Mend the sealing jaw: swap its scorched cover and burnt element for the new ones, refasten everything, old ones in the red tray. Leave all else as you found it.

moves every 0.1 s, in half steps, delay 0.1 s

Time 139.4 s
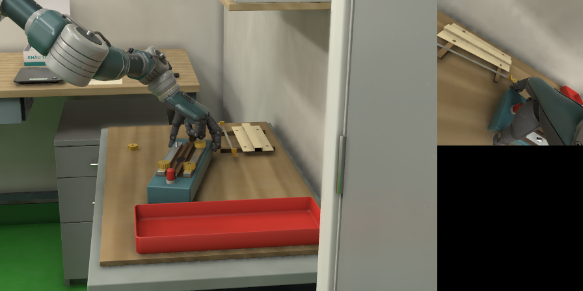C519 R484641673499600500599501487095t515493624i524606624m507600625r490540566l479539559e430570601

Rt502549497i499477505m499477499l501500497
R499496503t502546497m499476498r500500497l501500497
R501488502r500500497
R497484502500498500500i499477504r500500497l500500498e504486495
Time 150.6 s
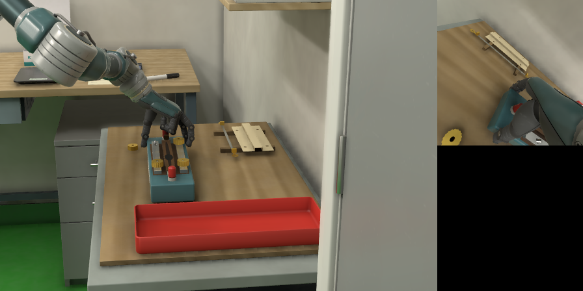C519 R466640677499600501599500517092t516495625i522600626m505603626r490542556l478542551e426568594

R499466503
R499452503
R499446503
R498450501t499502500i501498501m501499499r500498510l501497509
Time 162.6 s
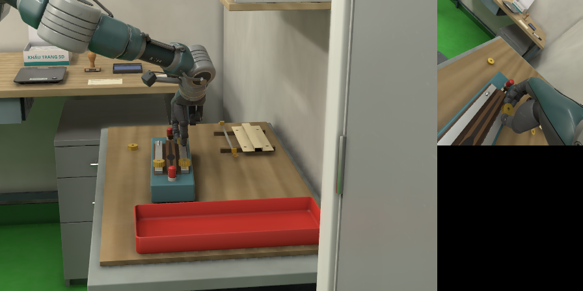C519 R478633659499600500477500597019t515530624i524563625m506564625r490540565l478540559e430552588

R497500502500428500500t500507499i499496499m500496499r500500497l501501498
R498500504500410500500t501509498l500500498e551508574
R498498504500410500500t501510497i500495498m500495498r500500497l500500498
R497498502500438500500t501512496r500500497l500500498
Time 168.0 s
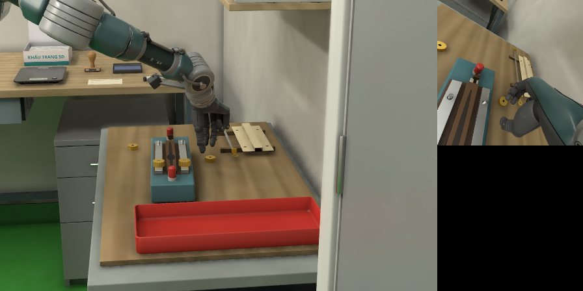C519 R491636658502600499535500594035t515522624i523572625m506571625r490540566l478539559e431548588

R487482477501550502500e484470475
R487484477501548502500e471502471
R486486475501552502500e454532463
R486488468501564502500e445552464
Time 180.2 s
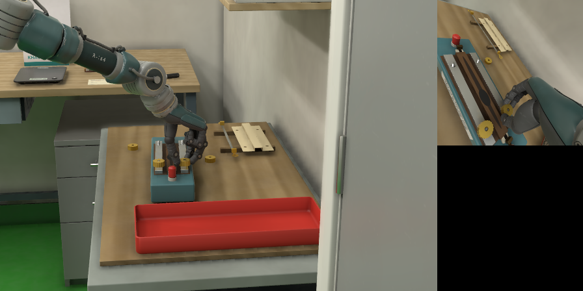C519 R481633625499600500580501560017t516529624i524559625m506562625r490541557l478541551e404545567

R500500500500446500500t499516495r500501499l500501499
R498500501500442500500
R498500501500430500500
R498500501500410500500
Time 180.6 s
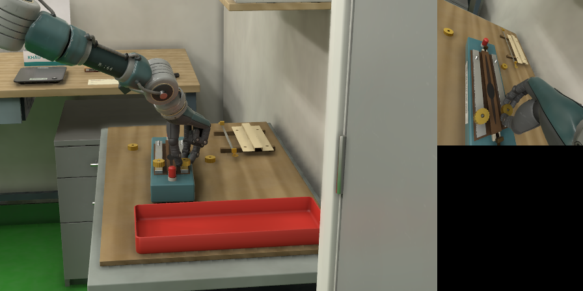C519 R481633625499600500550501587017t516529624i524559625m506561625r490542556l478542551e407546568

R498500501500396500500
R498500501500390500500
R498500501500388500500
R498500501500386500500t497516495r500501500e579516577
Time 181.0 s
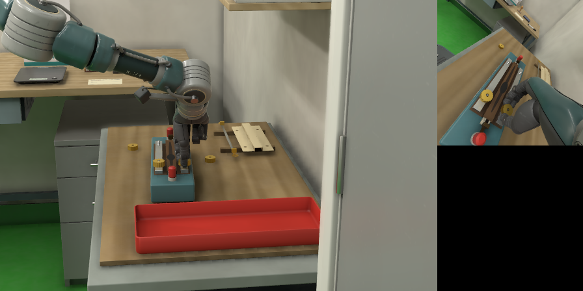C519 R481633624500600500478500598017t516529624i524560625m506561625r490542556l478542551e417553577

R498500501498386501500
R499500503498388501500
R499500503498388501500t499509498i499496499m500495499e558498574
R499500503497386499500t500501500i500499500m500499500
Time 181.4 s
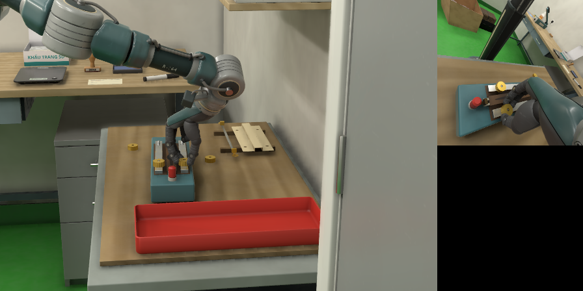C519 R481633624500600501414499551017t516529624i524559625m507562625r490543556l478542551e431555591

R499500503497428499500t500499500i500501500m500501500
R498500504498512501500t500498500i500501500m500501500
R498500504498580501500t499498500i500502500m500502500
R497500502498608501500t499498500i499502500m500502500r500499500e462506449
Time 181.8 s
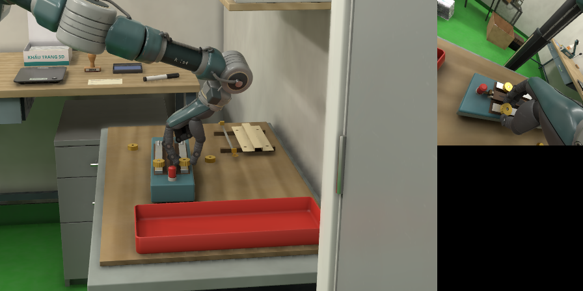C519 R481633624499600501404499529021t516527624i525562626m507564626r490543556l478542551e436554598

R498500504499612498500t499496500i500509499m500506499r500498503l500499501
R499500503499612498500t499497500i499510499r500499504l501498505
R498500501500612500500t499499500i499510499r500499503l500498504e431492428
R498498501500612500500i499505500r500499506l501498506
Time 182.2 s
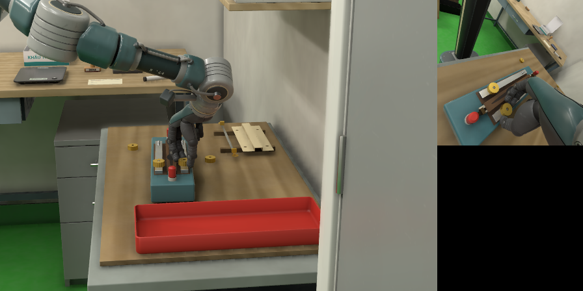C519 R481633625500600500455500589032t516523624i524570625m507569625r490541559l478540553e426555585

R497498502500612500500i500501500
R497498502500608500500i500497501r500500504l501500504
R498498501499598498500r500500502l500500502e450472461
R499498503501582497500r500500502
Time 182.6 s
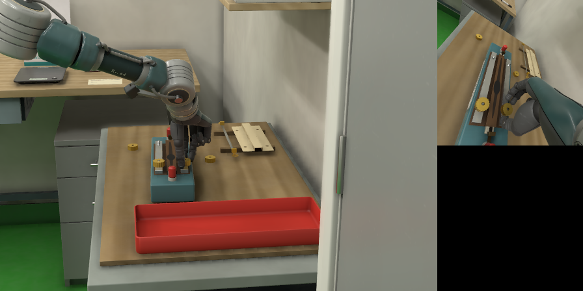C519 R481633624498600500532501595032t515524624i523571625m507570625r490541565l479539559e411551572

R498498504501568497500
R497500502500558500500
R495500503500554500500
R496500505500554500500
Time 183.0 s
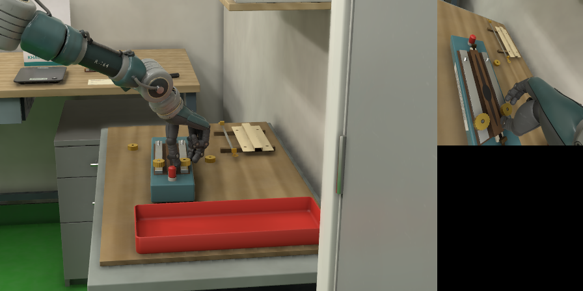C519 R481633624499600500572501569031t514524624i523570626m507570625r490540566l478539559e405546567

R498500504500554500500
R497500502500560500500e483530499
R498500501500568500500i500498500
R498498501499584498500t501504500i500494500m500496500
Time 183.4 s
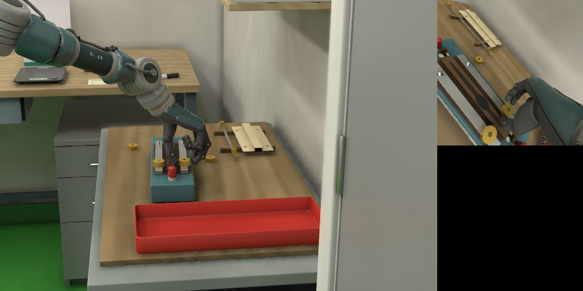C519 R481633625498600500594502534031t514524624i523570626m507570625r490540566l478539559e403548567

R501498502499598498500
R501498502499606498500t500504500i500494499m500496500
R500498500499610498500t500504500i500494499m500496500
R500498500498612501500t500499500i500495500m500496500e553558559
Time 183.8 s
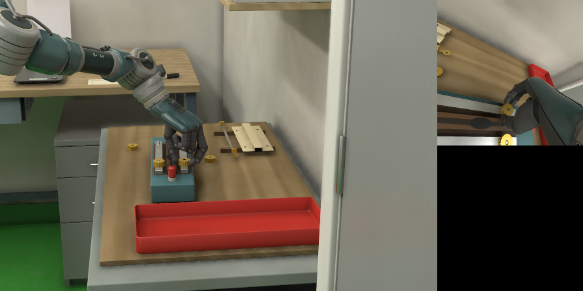C519 R481633625499600501594501465022t515527624i523563625m507565625r490540566l478539559e405558571

R497500499498612501500i500501500m500496500
R496500501498580501500t501505499i500500499m500499500
R495500503498536501500t502514497i499497499m499498499r500500498l501501498
Rt502517496i499493498m499494497r500500497
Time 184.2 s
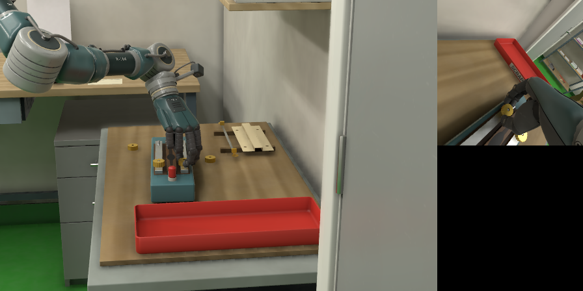C519 R481633624500600501553501415021t515527624i524562625m507563625r490540566l478539559e414569582

Rt501512497i499494498m499495497l501500497
Ri499493498m500494497r500500497l500500498
R497498499498468501500t501513496m500494497r500500497l500500498
R498498501498424501500m500494498r500500497l500500498e467458450
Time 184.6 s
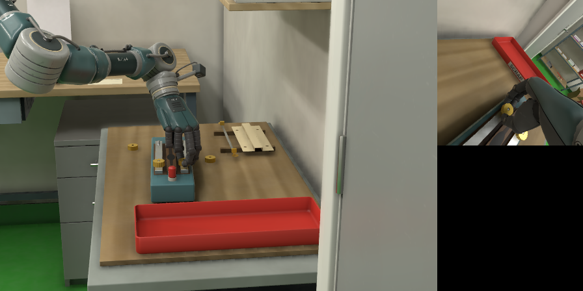C519 R481633625499600501554501416018t515529624i524561625m506563624r490540562l479540556e415569583

R498498501500396500500t501515496i499493498r500500497l501501498
R498498501500390500500t501516496i499492498m500493498l500501498
R498498501500390500500t500517495r500501497l500501498
R498500501502390499500l500500498
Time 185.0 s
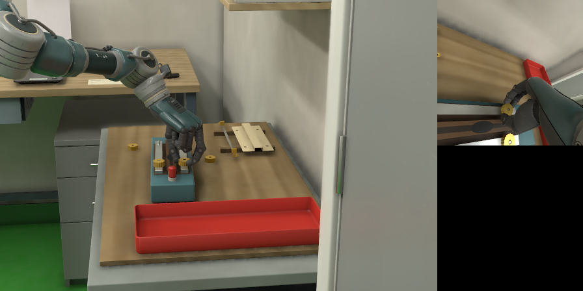C519 R481633625499600500596501472018t515529624i524561625m506562625r490540559l479541553e407560573

R498500501502400499500l500501498
R498500501502414499500r499501498e495456484
R498500501502428499500
R498498501502440499500
